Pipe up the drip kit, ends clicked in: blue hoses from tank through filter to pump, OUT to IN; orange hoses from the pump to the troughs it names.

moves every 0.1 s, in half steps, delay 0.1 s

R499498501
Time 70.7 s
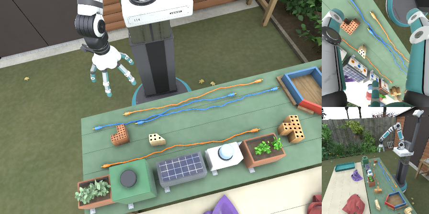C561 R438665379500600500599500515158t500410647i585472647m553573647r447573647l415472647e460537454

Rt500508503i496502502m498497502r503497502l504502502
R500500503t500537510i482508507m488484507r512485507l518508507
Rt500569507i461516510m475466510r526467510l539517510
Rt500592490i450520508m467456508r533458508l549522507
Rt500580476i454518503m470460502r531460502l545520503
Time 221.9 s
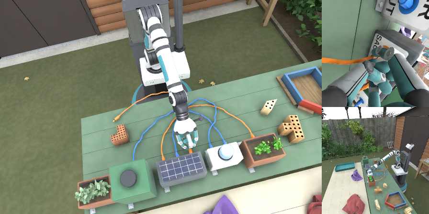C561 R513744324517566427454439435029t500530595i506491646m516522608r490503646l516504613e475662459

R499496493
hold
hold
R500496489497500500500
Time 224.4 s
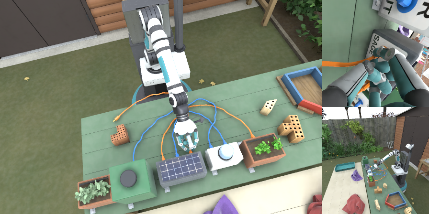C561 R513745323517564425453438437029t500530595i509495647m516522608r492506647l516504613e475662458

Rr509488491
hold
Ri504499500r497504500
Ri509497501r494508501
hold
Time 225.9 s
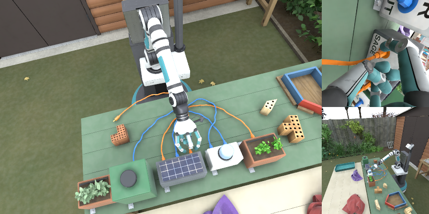C561 R513745323517565426453439436041t500530596i527491647m516522608r483522647l516504613e475662458

R494478511
R488456519
R478444529
R468444533
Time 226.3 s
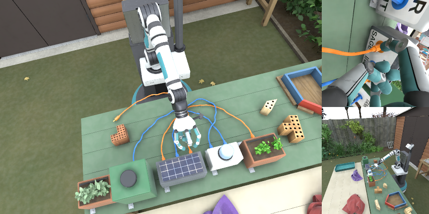C561 R511739326517565426453439436041t500530595i527491647m516522608r483522647l516504613e474661462

R464450534
R465462530
R477480519
hold
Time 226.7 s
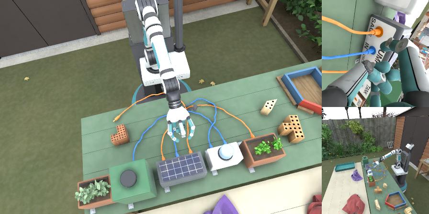C561 R504730333517565426453439436041t500530596i527491647m516522608r483522647l516504613e470659473

hold
hold
B499501500
B492505500
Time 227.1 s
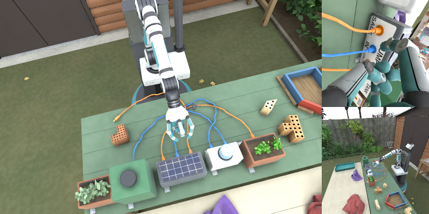C561 R504730333517565426453439436041t500530595i527491647m516522608r483522647l516504613e470659474

B480512500
B470519500
B468521500
R501498501 B474516500
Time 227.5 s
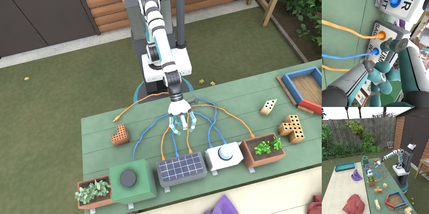C561 R509729346517565425453439436041t500530596i527491647m516522608r483522647l516504613e475659487

B487508500
hold
hold
hold
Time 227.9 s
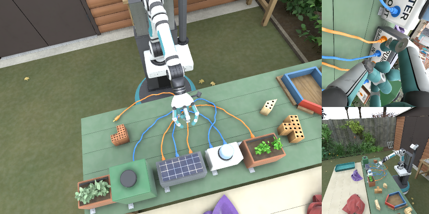C561 R511730348517565426453439436041t500530595i527491647m516522608r483522647l516504613e476659490

hold
hold
hold
hold
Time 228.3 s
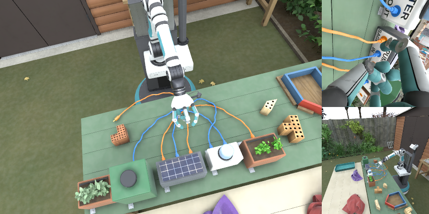C561 R511729348517565426453439436041t500530596i527491647m516522608r483522647l516504613e476659490

R470500512500508500500
R438502522500518500500
R418502530500524500500
R408502531500526500500
